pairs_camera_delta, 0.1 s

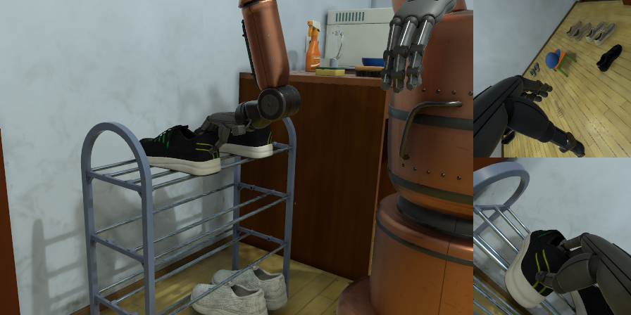R -64 -26 1016, -38 79 49, -69 -59 42, 11, tips 14 28 104, 17 60 104, 3 42 104, -10 49 102. L 204 -94 527, -2 97 23, 61 -17 77, 81, tips 13 10 103, 18 -89 104, 3 -89 105, -11 -90 102. Camera 832, 2 -97 -23

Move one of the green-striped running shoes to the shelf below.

R: position x=+0 y=-11 z=-3 rotation rx=+0.3 ry=-0.1 rz=+0.3 grip=-11 thumb thumb_x=+1 thumb_y=+22 thumb_z=-9 index index_x=+0 index_y=-10 index_z=-2 middle middle_x=+0 middle_y=-5 middle_z=-2 ring ring_x=+0 ring_y=-4 ring_z=-1 | L: position x=+0 y=+0 z=+0
